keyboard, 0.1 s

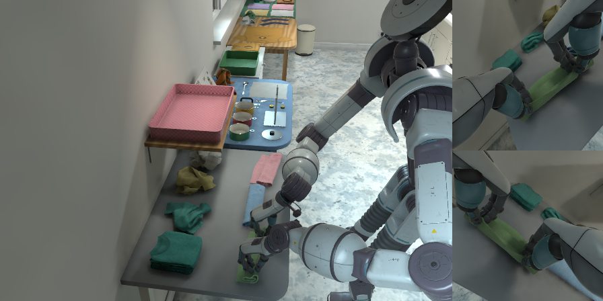R 133 1107 1066, 4 100 0, -99 4 9, 0, tips 22 47 154, 30 67 156, 6 65 155. L 91 1110 911, 3 100 -2, 90 -4 -43, 0, tips 21 -50 153, 30 -72 154, 5 -68 154. Base. Camera 1892, -1 56 83, 100 1 0

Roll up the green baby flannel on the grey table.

R> a4 r3 w1 k1 l3 L> a4 r3 w1 k1 l3
